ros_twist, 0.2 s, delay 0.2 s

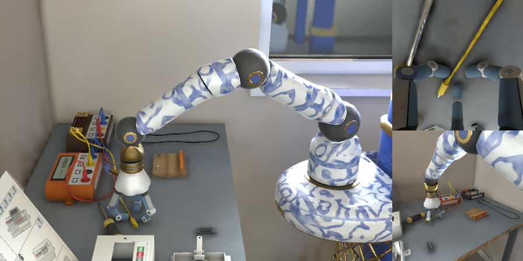R 627 12 -1, 0 0 -100, -99 -16 0, 29, tips 0 -23 132, 20 11 132, -20 11 132. Base. Camera 757 1198 833, -22 -87 -44, -97 24 1

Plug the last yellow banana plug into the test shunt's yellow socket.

twist: {linear: {x: -0.005, y: 0.000, z: 0.000}, angular: {x: -0.01, y: -0.01, z: -0.06}}
gripper: {position: 0.030}
thumb: {thumb_x: 0.000, thumb_y: 0.000, thumb_z: 0.000}
index: {index_x: 0.000, index_y: 0.000, index_z: 0.000}
middle: {middle_x: 0.000, middle_y: 0.000, middle_z: 0.000}
cmd_vel: {linear: {x: 0.000, y: 0.000}, angular: {z: 0.00}}
